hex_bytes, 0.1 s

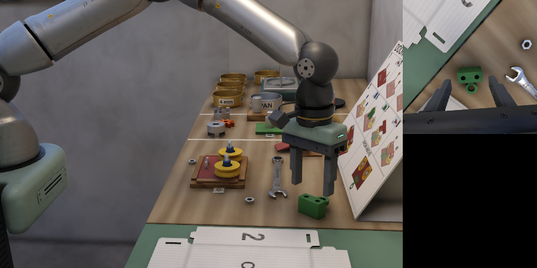R 189 394 847, 0 100 0, -64 0 77, 62. Camera 459, -1 32 95, 100 4 0

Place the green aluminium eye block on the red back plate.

7FE8018928008008006E9
